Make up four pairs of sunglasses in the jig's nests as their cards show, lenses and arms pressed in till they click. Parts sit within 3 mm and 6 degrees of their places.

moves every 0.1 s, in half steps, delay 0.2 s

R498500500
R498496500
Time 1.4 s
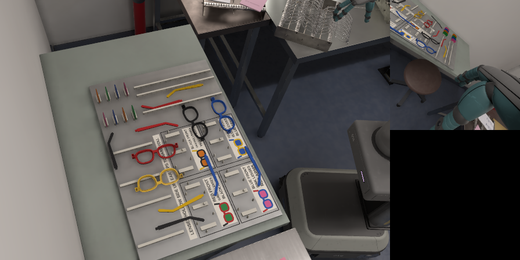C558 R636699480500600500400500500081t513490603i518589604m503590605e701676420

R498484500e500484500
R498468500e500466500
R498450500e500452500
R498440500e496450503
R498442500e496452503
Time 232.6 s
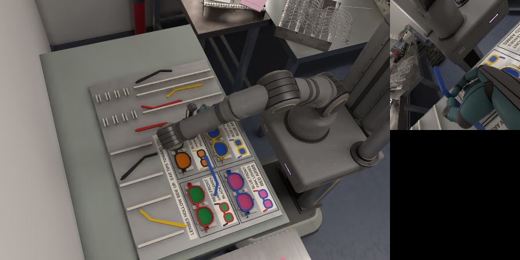C558 R530746422509520598589542483000t516529591i517545592m505538552e561680388

R512492512519456463500
R505492507521458464500
R497492505524464470500
R490494502523472478500
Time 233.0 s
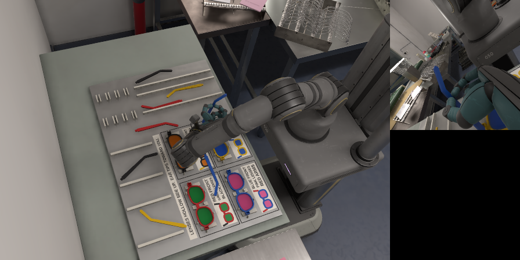C558 R531745424487510599597522510000t516529591i517545592m505538552e564681385

R488498498520480487500
hold
hold
hold
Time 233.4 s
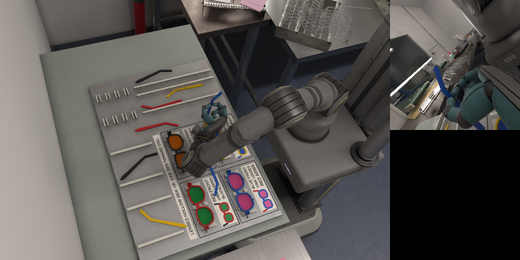C558 R529744424471499596596506529000t516529591i517545592m505538552e565683381

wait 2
R498502502503494495500e504508489
R498504500507490491500
R498506500508486487500
R498506500508486487500
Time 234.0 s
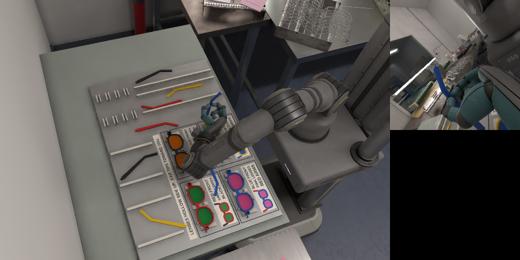C558 R529744424468497595595503532000t516529591i517545592m505538552e565685379

R500506500
R500506500
hold
hold
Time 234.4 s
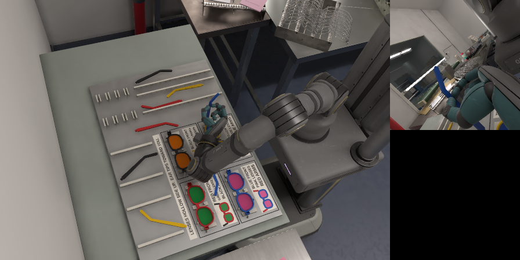C558 R529745423462496592592496538000t516529591i517545592m505538552e566687377

hold
R498502502
R498504502500500498500
R498508502
R500508500
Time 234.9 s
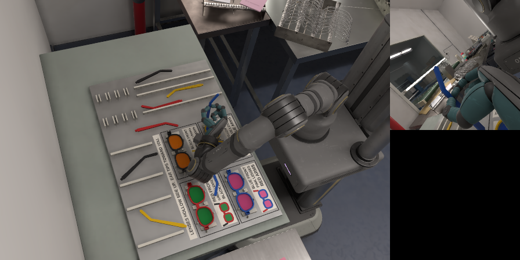C558 R528746424462496592592496538000t516529591i517545592m505538552e565687377

R500508500
R500508500
R500508502
R500508502
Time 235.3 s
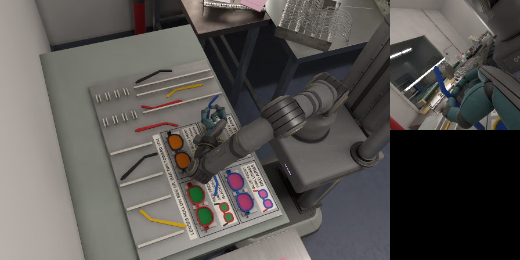C558 R528747423462496592592495538000t516529591i517545592m505538552e565688377

hold
hold
hold
hold
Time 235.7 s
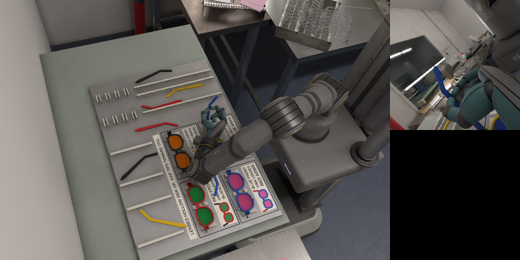C558 R529748423462496592592495538000t516529591i517545592m505538552e564689377

Rt500507496
Rt500504498i500497499
Rt500501500i500500501
Rt500499500i500501500
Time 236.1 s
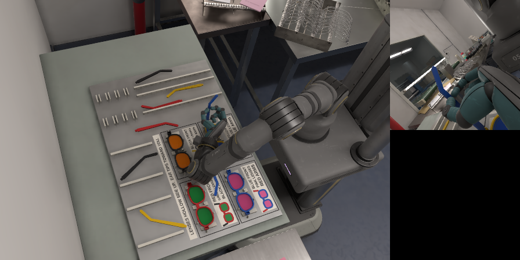C558 R528748423462496592592495538000t516529591i516545592m505538552e564689377

Rt500498500i500502499
Rt500497500i500503499
Rt499493500i499509500m500499504
Ri499509500m500499505
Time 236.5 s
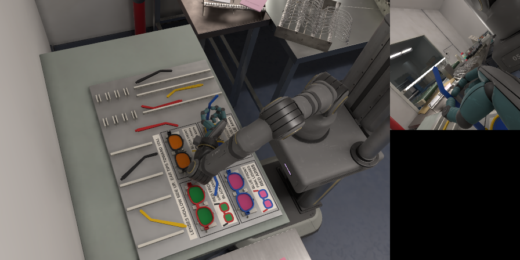C558 R529748423462496592592495538002t516528591i516547591m505538552e564689377

Ri499507500m500500505
Rt499499500i499503500m500500505
Ri499501500m500500505
R501500494
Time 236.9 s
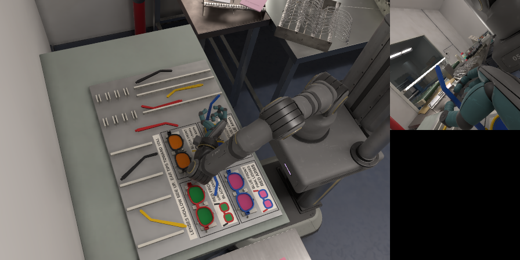C558 R528748423462496592592495538012t515522591i515556591m505537558e564689377

R507500481
R517506465493504495500m500500501
R525516454482508489500
R527522453469512481500
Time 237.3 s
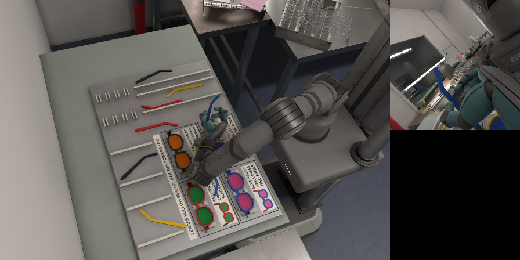C558 R530749420462498593593495537011t515522591i515556591m505537562e565689376

R524522462458514476500
R520520471449516471500
R514518476447516472500
R512518472445514472500
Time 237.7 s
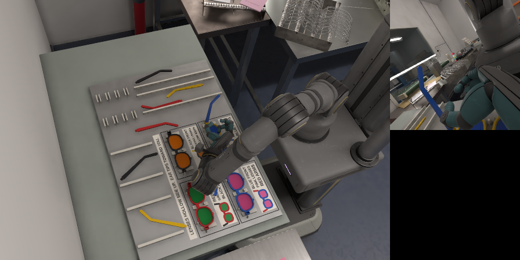C558 R534753413470520593594491533012t515522591i515556591m505536562e566686377

R509518466443514474500
R508520458443512474500
R505520455442510477500
R502518449442508479500
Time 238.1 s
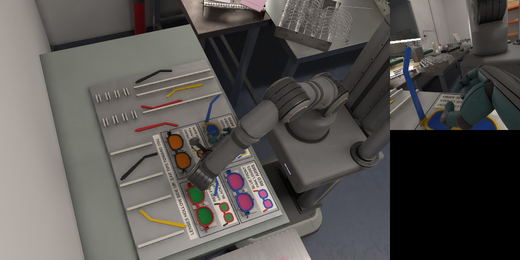C558 R537758407485555582595485528012t515522591i515556591m505536562e565680384

R498516446441506483500
R493514442439506485500
R491514441437504487500e496488525
R487512439437504487500
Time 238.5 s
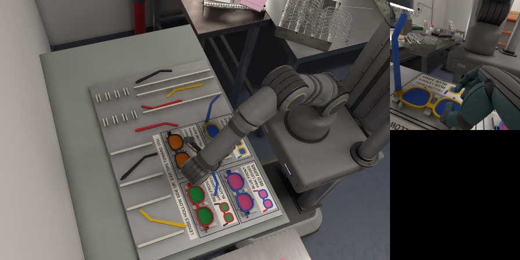C558 R538762396497582557594483530012t515522591i515556591m505536562e564676389

R484510436438502491500
R483504440444500494500
R484498450453500497500
R489494467467500497500
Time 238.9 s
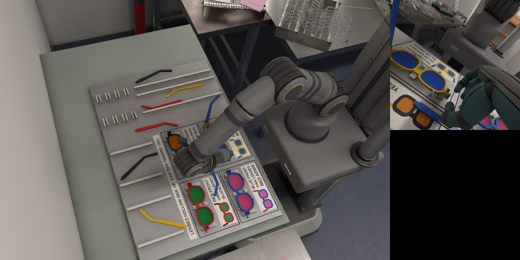C558 R536765384504598521594489534012t515522591i515556591m505536562e563675394

R492494485482500499500
hold
hold
R500500500
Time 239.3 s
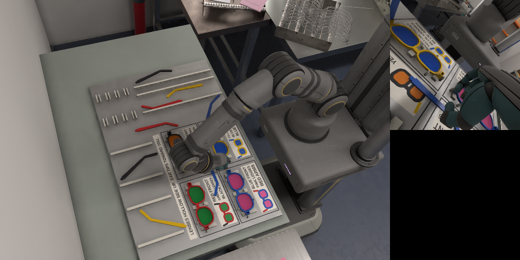C558 R534764377505600502593494535012t515522591i515556591m505536562e562674398

hold
R502512500t500501499i500499500e491506507
R502530502t500504498i500496499m500500499e481516511
R502542502t500501500i500499500m499500500e477522510
R500542502t500504499i500497499m500500499
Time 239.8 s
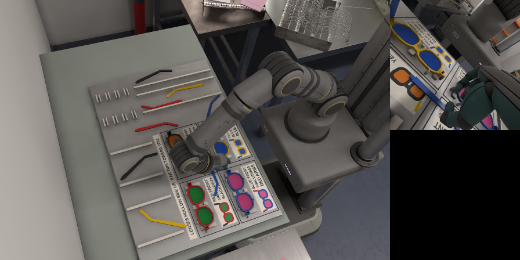C558 R534765377505600502593495535011t515523590i515556591m505536562e562674398

R500532502t500500501i500500501m500500501
R500524500t500501500i500498500m501500500
R500514500t500499501i500500501m500500501
R500506500
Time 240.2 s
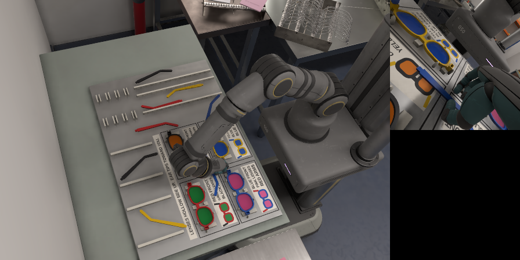C558 R534773377505600502593494535007t515525590i515554591m505536562e558678399

Ri500501500
R500504502
hold
Rt500498502
Rt500503501i500496501
Rt500504501
Ri500495501
Ri501495500
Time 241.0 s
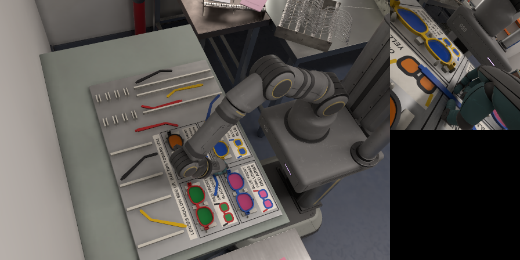C558 R534773377505600502593495535006t515526590i515553592m505536562e558678399

Ri501494500
Rt500502500
Rt500503500i500495500
Rt500503500i500495500
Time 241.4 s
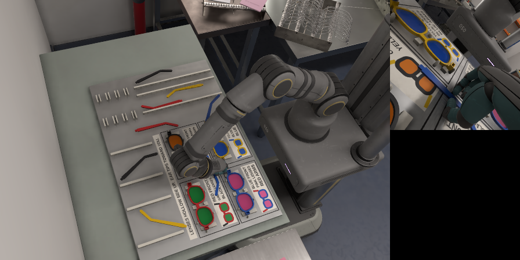C558 R535773377505600502593495535001t515529590i515549592m505536562e558678399

Rt500501500i501495500
Rt500500499i500498499
Rt501503498i501496498m500500498
Rm500500497
hold
Rt500503499i500496498m500500497
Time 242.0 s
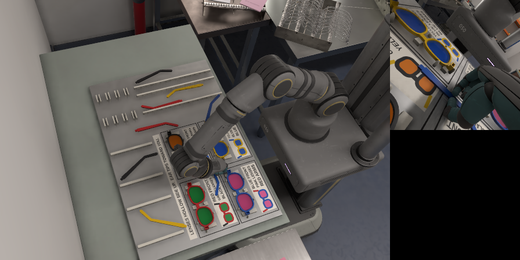C558 R535773377505600502593494535000t515530590i516547591m505536561e558678399

R498502500t500504499i500495498
hold
R498500500t501505498i501494497m500500497
hold
R498494500
R498482500m500500498
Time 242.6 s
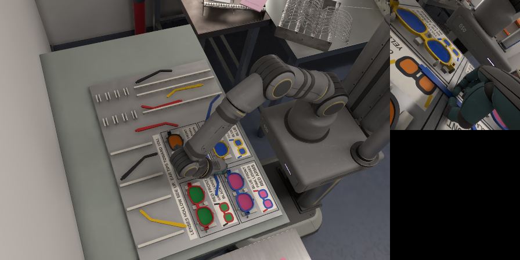C558 R535773377505600502593495535000t515530590i515547591m505537557e558678399

R498470500
R500458500
R500462502m500501499
hold
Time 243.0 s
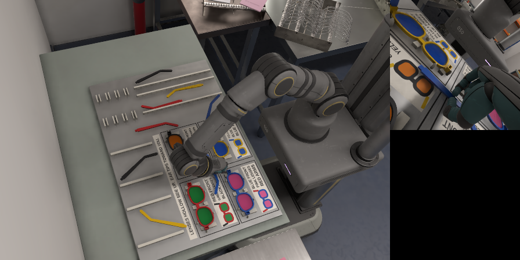C558 R534769377505600502593495535000t515530590i515547591m505537554e559676400

hold
hold
hold
R494498499502512500500
R488498498502524500500
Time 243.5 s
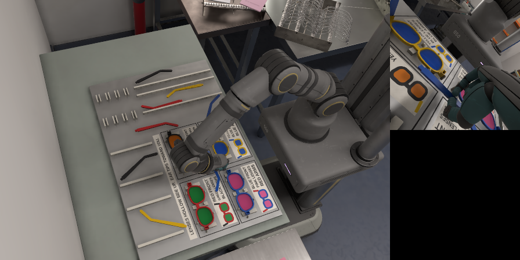C558 R534766377505600502593495535000t515530590i515547591m505538553e560675400

R481498495502540500500
R477500495500550500500
R475500494502558500500
R473500494502560500500
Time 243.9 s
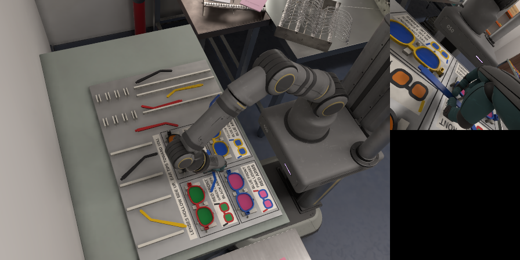C558 R532766376506600502599494515000t515530590i515547591m505538553e558676402

R473498494502562500500
R473498494500562500500
R473498494500562500500
R472500492502560500500
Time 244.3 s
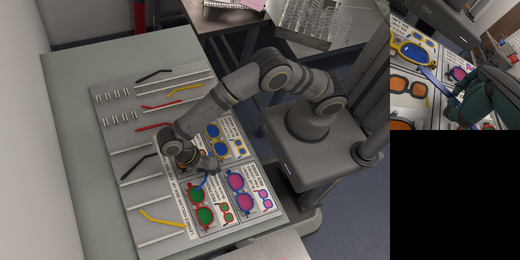C558 R527766375506600501598494481000t515530590i515547591m505538553e557677404

R473500494502560500500
R473498494502560500500
R473498494502562500500
R473498494502562500500
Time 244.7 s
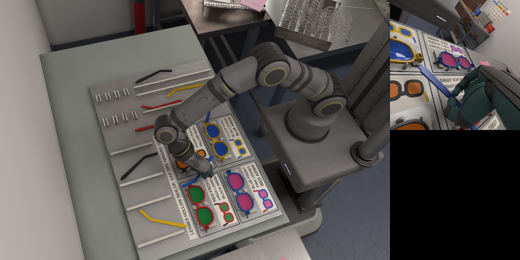C558 R522766374507600500581494441000t515530590i515547591m505538553e556677409

R473500494502562500500
R475498494500562500500e515482506
R473498494500560502500e517480503
R474498492502560502500
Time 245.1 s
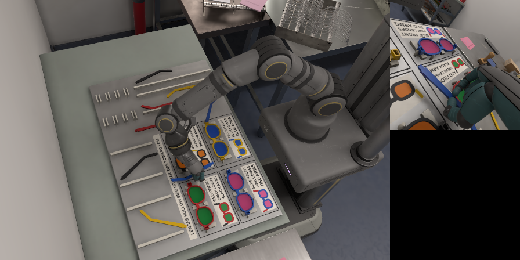C558 R517766372507600498551495414000t515530590i515547591m505538553e558674411

R472498492502560500500
R473500494502562500500
R473500494502562500500
R475498494502562500500
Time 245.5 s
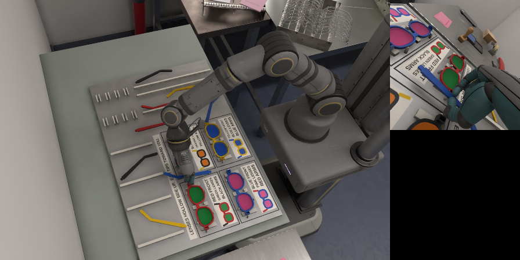C558 R513766371506600497520496402000t515530590i515547591m505538553e560671412

R475498494502560500500
R475498494502560500500
R474500492502560500500
R472498492502562502500
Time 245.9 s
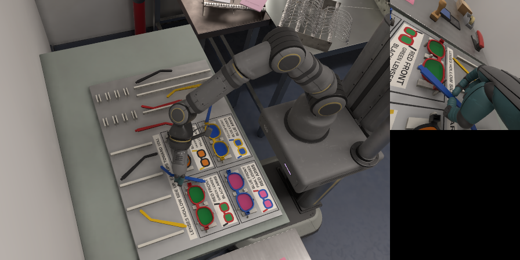C558 R508765370505600497481498402000t515530590i515547591m505538553e564668412

R472498492502562502500
R473498494502560502500
R475500494502560500500
R474498492502560500500
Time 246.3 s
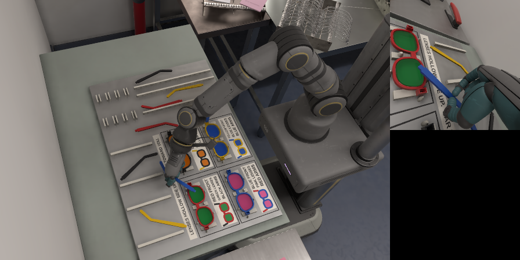C558 R502765368503600497441499420000t515530590i515547591m505538553e568665410

R474498492502560500500
R475500494502556500500
R479500495502546500500
R483498495502536502500
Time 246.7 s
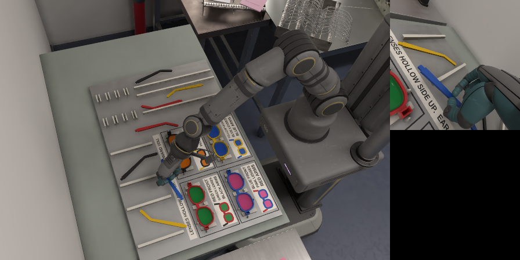C558 R498765367503600497418500443000t515530590i515547591m505538553e569664406

R491498495500522502500
R496498499
R498500502500502500500
hold
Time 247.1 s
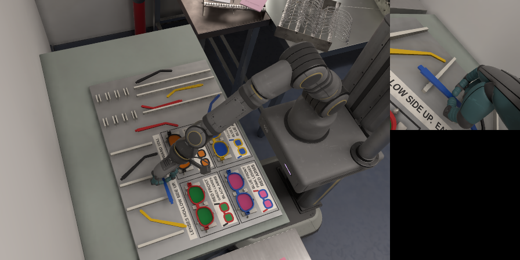C558 R495765366501600497408500462000t515530590i515547591m505538553e572665398

hold
R500512502498500498500
R500522502
R498526502498500498500
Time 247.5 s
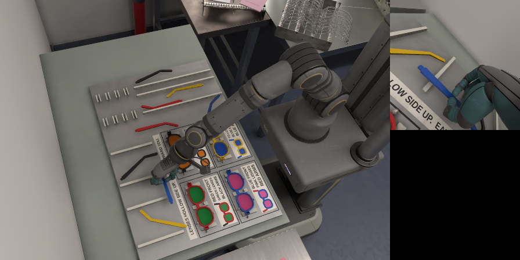C558 R495765366501600497408500462000t515530590i515547591m505538553e572665397

R500522500
R500516500
R500510500
hold
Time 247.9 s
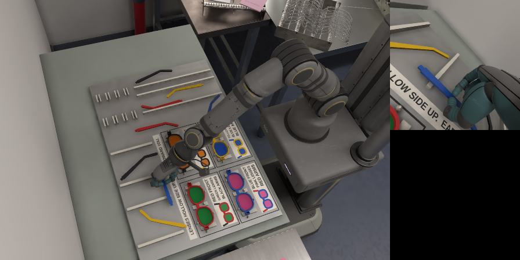C558 R495770366502600496408501462000t515530590i515547591m505538553e568667401

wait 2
Rt500503498i500497499
Rt500499500i500499500
Ri500501500
Rt500498500i500502500
Rt500498500i500503500
Rt500497500i499503500
Rt500497500i499505500m500499502
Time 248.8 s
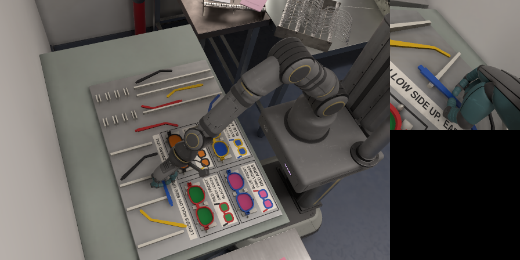C558 R495771366502600496408500462002t515528590i515548591m505538553e567667403

Rm500500505
Rm500500505
Rm500500505
R498496502m500499504
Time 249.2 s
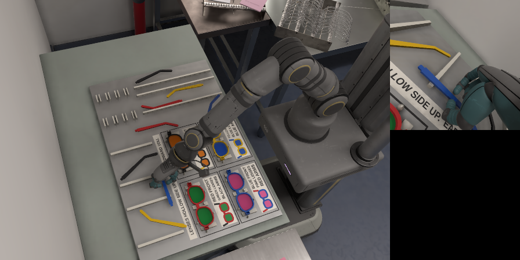C558 R495771366502600496408501462007t515526590i515553591m505537556e567667403

R498486502
R498472502m500500502
R500458502500500502500
R499450506501502506500
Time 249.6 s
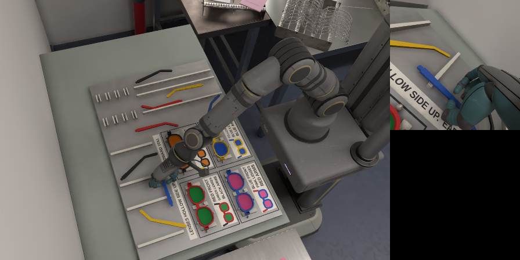C558 R495770366502600496407500462007t515525590i515554592m505536561e567667402

R497452517500504514500
R495474521502504516500
R495500521502504514500e473500585
R496512511502502510500e469512572
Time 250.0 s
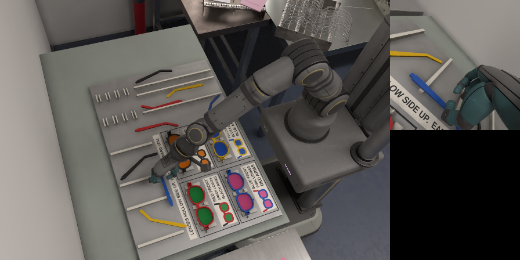C558 R495762367498600496407497463008t515525590i515554592m505536562e573663400

Re477510546
R498502500
hold
hold
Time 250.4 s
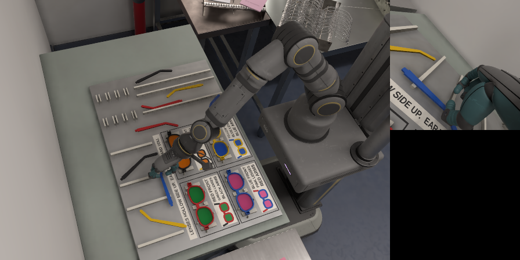C558 R494763370491600497407491465008t515525590i515554592m505536562e569663413

hold
R498520500
R498538500
R496544501
R498534500
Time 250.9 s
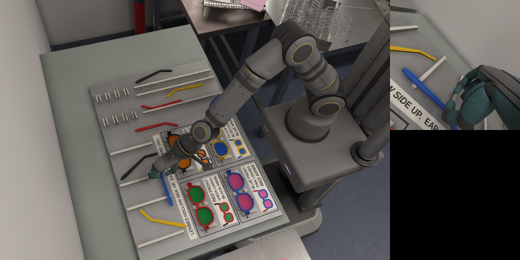C558 R494765370491600497407491465008t515525590i515554592m505536562e566666415

R498524500
R500518500
hold
R500504500
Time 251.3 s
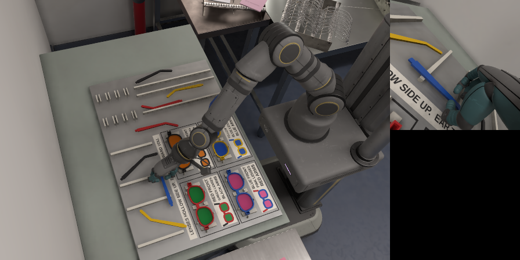C558 R494771370491600497407491465008t515525590i515554592m505536562e562669417

hold
hold
Rt500504500i501495500
hold
Ri501495500
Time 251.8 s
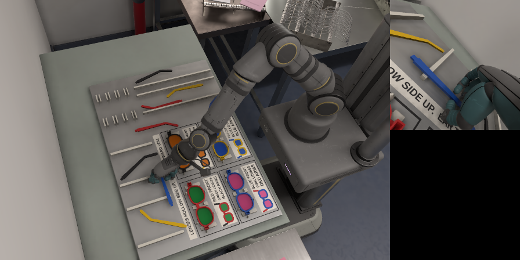C558 R494772370491600497407491465008t515525590i515554592m505536562e561670417

Rt500502500i500495500
Ri500495500
Rt500502500i501495500
Rt500500499i500499499
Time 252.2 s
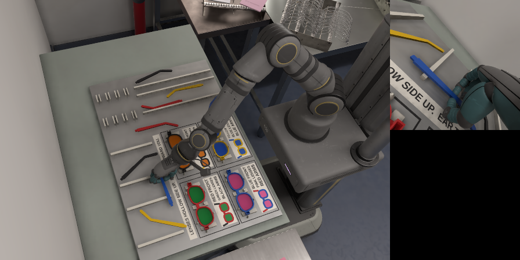C558 R494772370491600497407491464001t515529590i516548592m505536562e561670417

Rt500501499i500498498m500500498
R500492500m500500497
R500478500t501504499i501497499
R500464500m500500497
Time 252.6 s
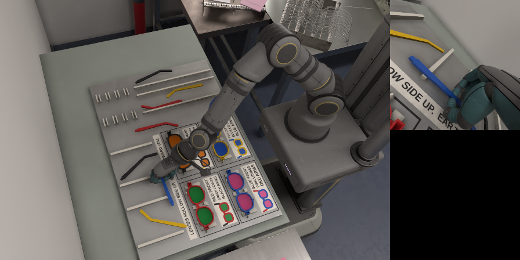C558 R494772370491600497407491464000t515528590i516546592m505537562e562670417

R500458500t500504499
R500462502t500503499m500500497
hold
Ri500496498
